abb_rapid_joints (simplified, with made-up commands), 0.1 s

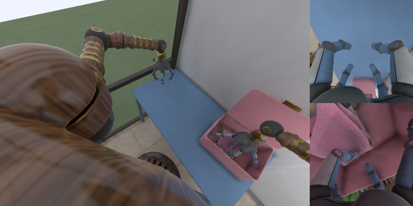R joints 63 78 -118 112 -96 76 57, 483 -299 892, -28 7 -96, -95 10 29, 39, tips 0 -29 179, 146 0 157, 0 29 179, -146 0 157. L joints 55 86 -111 82 101 -68 -128, 713 384 960, -7 -19 -98, 87 46 -15, 90, tips 0 55 179, 55 0 179, 0 -55 179, -54 0 179. Torso joints 460. Base. Head 35 58. Camera 94 40 1686, 43 30 -85, 57 -82 0
T_ROB_R: MoveAbsJ [63.1,78.5,-117.9,111.6,-96.2,75.7,56.7], v10, fine, tool0;
T_ROB_R: g_MoveTo 38.5;
T_ROB_R: Set_thumb [0.0,-29.0,178.8];
T_ROB_R: Set_index [145.7,0.0,157.3];
T_ROB_R: Set_middle [-0.2,29.1,178.6];
T_ROB_R: Set_ring [-146.1,0.2,157.4];
T_ROB_L: MoveAbsJ [54.7,86.2,-110.7,82.0,101.3,-67.7,-128.0], v10, fine, tool0;
T_ROB_L: g_MoveTo 89.5;
T_ROB_L: Set_thumb [0.0,54.6,179.1];
T_ROB_L: Set_index [54.5,0.2,179.0];
T_ROB_L: Set_middle [0.2,-54.5,179.0];
T_ROB_L: Set_ring [-54.4,0.0,179.0];
Set_torso [459.8];
Set_base [0.0,0.0,0.0];
Set_head [35.1,58.0];

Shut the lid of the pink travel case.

T_ROB_R: MoveAbsJ [63.2,79.2,-117.2,112.4,-95.3,76.3,57.0], v60, fine, tool0;
T_ROB_R: g_MoveTo 38.9;
T_ROB_R: Set_thumb [0.0,-29.2,179.0];
T_ROB_R: Set_index [145.8,0.0,157.2];
T_ROB_R: Set_middle [-0.3,29.3,178.5];
T_ROB_R: Set_ring [-146.4,0.2,157.7];
T_ROB_L: g_MoveTo 89.6;
T_ROB_L: Set_thumb [0.0,54.3,179.1];
T_ROB_L: Set_index [54.7,0.2,178.9];
T_ROB_L: Set_middle [0.2,-54.7,178.9];
T_ROB_L: Set_ring [-54.5,0.0,178.9];
Set_head [35.0,58.0];
